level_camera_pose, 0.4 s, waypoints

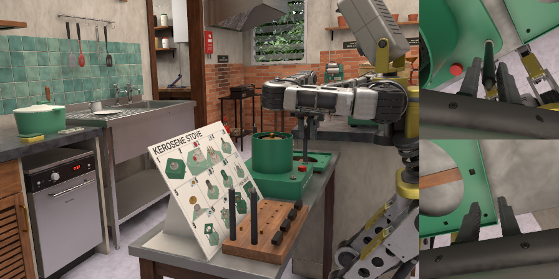R 468 340 1635, 0 100 0, 45 0 89, 26. L 353 268 1339, 0 100 0, 94 0 33, 24. Base. Camera 1207, -1 20 98, 100 4 0
R617585659500600500545500589026 L588567585500600500594500533024 B500500500

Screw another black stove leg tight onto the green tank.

L588567585500600500533500594024
